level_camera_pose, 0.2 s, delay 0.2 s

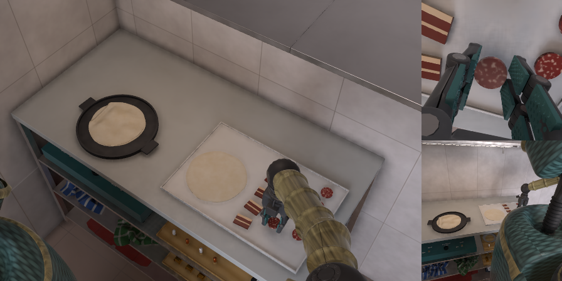R 174 1286 720, -1 100 -1, 85 0 -53, 35. Camera 1340, -1 78 62, 100 1 0
R543822430499600499585500447035

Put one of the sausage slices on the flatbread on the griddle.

R542820431499600499585500447035
